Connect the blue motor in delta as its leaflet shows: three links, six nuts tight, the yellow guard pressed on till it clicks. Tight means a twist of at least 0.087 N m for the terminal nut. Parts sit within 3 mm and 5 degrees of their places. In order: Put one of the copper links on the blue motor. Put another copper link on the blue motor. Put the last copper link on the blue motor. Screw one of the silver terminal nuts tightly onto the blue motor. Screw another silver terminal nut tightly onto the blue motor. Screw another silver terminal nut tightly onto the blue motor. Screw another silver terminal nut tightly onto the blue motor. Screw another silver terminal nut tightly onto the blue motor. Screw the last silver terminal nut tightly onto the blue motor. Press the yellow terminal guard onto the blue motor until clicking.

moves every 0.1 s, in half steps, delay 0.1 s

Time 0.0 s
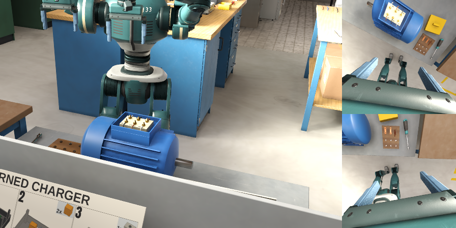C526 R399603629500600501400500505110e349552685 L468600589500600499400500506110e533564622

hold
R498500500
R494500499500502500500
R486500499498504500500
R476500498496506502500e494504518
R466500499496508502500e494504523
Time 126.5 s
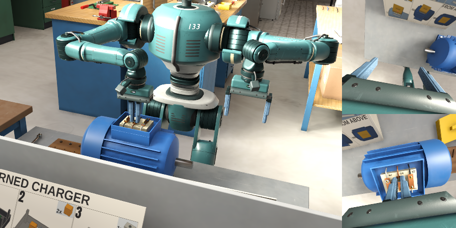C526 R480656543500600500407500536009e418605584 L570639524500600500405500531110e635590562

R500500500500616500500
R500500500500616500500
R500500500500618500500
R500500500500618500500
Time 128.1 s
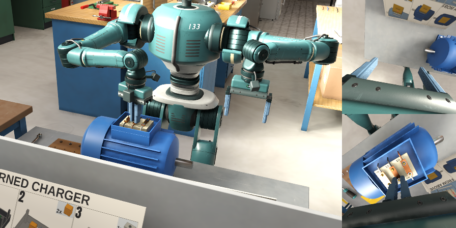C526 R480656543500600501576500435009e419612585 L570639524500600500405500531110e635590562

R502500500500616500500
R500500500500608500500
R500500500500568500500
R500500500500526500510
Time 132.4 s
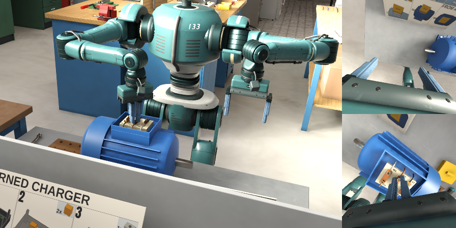C526 R480656543500600500414500449010e418604584 L570639524500600500405500531110e635590562

R500500500500550500500
R500500500500592500500
R500500500500612500500
R500500500500616500500
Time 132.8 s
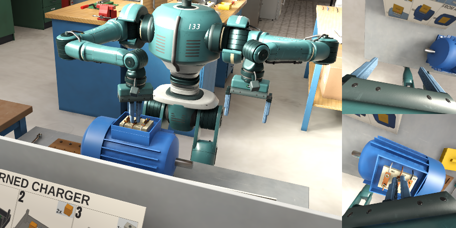C526 R480656543500600500402500482009e418605584 L570639524500600500405500531110e635590562

R500500500500616500500
R500500500500616500500
R500500500500616500500
R500500500500616500500
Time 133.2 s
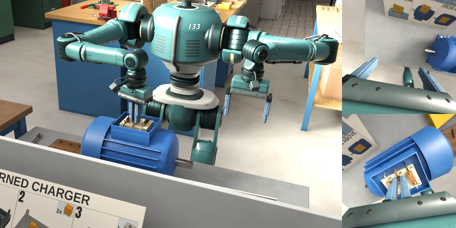C526 R480656543500600500423499564009e418606584 L570639524500600500405500531110e635590562

R500500500500616500500
R500500500498618500500
R500500500498618500500
R500500500500616500500
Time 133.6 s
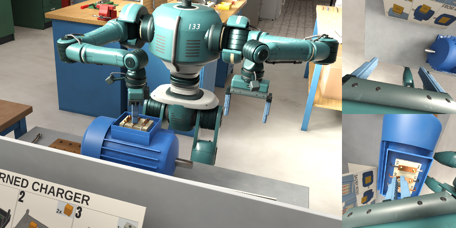C526 R480656543499600501499499600009e418608584 L570639524500600500405500531110e635590562

R500500500500616500500
R500500500500616500500
R500500500500616500500
R500500500500616500500
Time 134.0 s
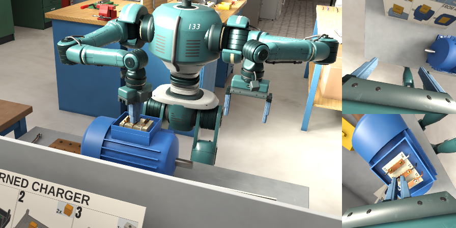C526 R480656543500600501576500565009e419610584 L570639524500600500405500531110e635590562

R500500500500616500500
R500500500500616500500
R500500500500616500500e500502500
R500502500500616500500
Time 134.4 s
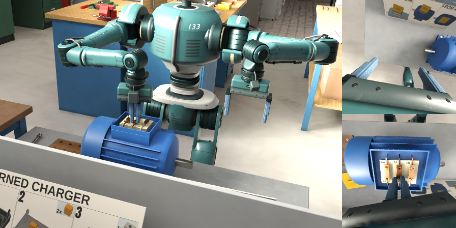C526 R480656543500600501596500473009e419612585 L570639524500600500405500531110e635591562

R500502500500618500500
R500502500500618500500
R500502500500616502500
R500502500500608500500
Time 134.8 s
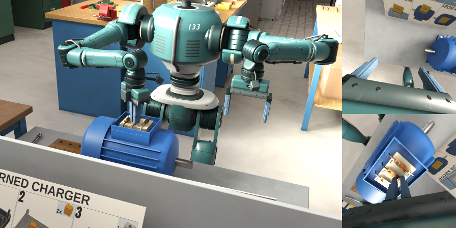C526 R480656543501600500550500414009e419613585 L570639524500600500405500531110e635591562

R500502500500568500500
R500502500502524500510
R500502500502504500507
R500500500
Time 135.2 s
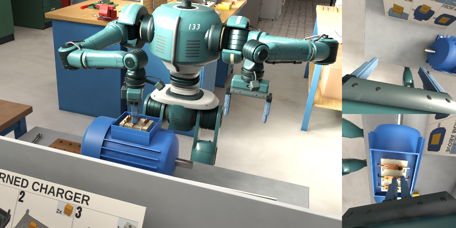C526 R480656543500600500501500400014e419614585 L570639524500600500405500531110e635591562

hold
R500498500498492500500
R500500500500452500500
R500500500500408500500
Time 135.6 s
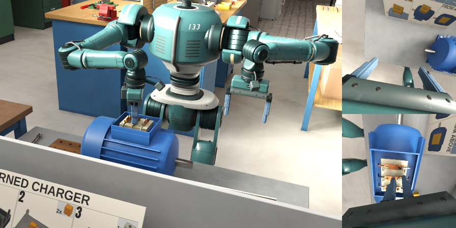C526 R480656543500600500503500400016e419614585 L570639524500600500405500531110e635591562

R500498500500386500500
R500498500500384500500
R500500500500384500500
R500500500500384500500
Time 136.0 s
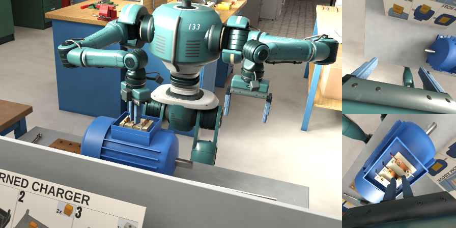C526 R480656543500600501571500430016e419612585 L570639524500600500405500531110e635591562

R500500500500384500500
R498500500500382500500
R498500500500384500500
R500500500500384500500
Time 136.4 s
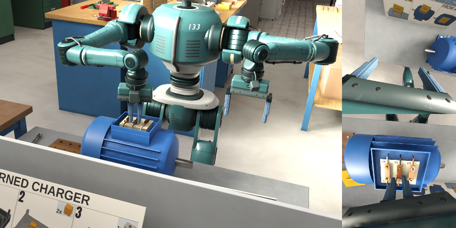C526 R480656543500600501600500510016e419610584 L570639524500600500405500531110e635591562

R502500500500384500500
R500500500502384500500
R500500500502384500500
R500500500500384498500
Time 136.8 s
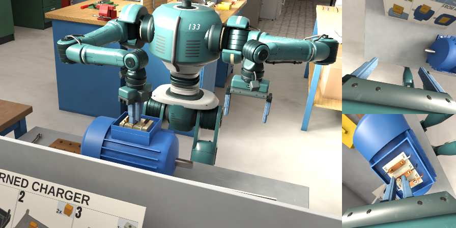C526 R480656543499600501557500582016e418608584 L570639524500600500405500531110e635591562

R500500500500382498500
R500500500500382500500
R500500500500384500500
R500500500500384500500
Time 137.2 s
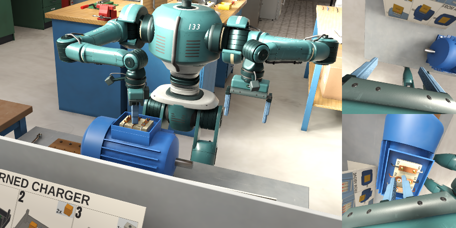C526 R480656543500600500473500596016e418607584 L570639524500600500405500531110e635591562

R500500500500384500500
R500500500500384500500
R500500500500384500500
R500500500500384500500
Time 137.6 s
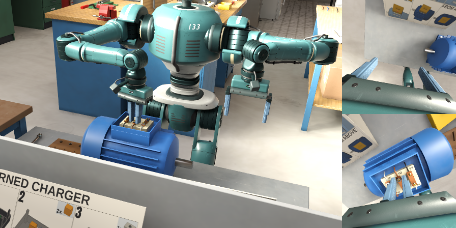C526 R480656543500600500405500531016e418605584 L570639524500600500405500531110e635591562

R500500500500384500500
R500500500500392500500
R500500500500432500500
R500500500500474500500
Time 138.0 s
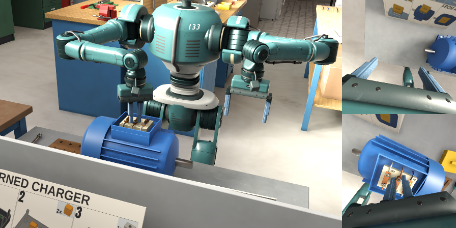C526 R480656543500600500409500459016e418605584 L570639524500600500405500531110e635591562

hold
hold
R500500500500502500484
hold
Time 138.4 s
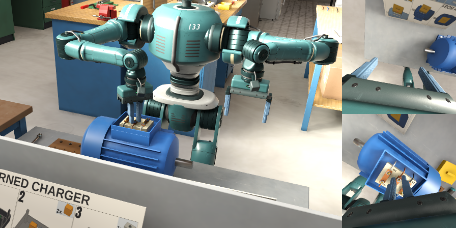C526 R480656543500600500414500449015e418605585 L570639524500600500405500531110e635591562

hold
hold
R500500500500508500500
R500500498500548500500
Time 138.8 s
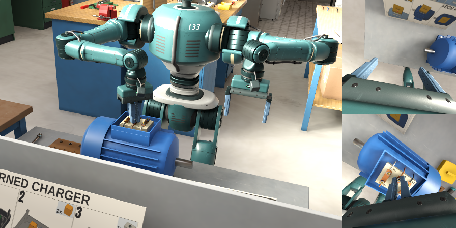C526 R480656543500600500414500450009e418605585 L570639524500600500405500531110e635591562

R500500498500592500500
R500500498500612500500
R500500498500616500500
R500500498500616500500
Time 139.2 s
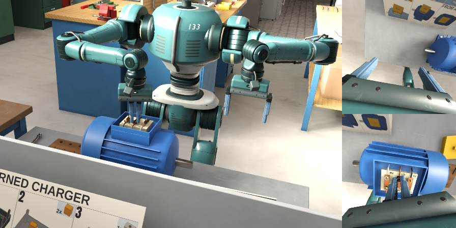C526 R480656543500600500400500504009e418605584 L570639524500600500405500531110e635591562

R500500498500616500500
R500500498500616500500
R500500500498616500500
R500500500500616502500
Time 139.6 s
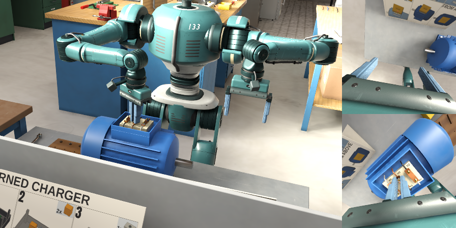C526 R480656543500600501439499579009e418607584 L570639524500600500405500531110e635591562

R500500500500616500500
R500500500500618500500
R500500500500618500500
R500500500500616500500
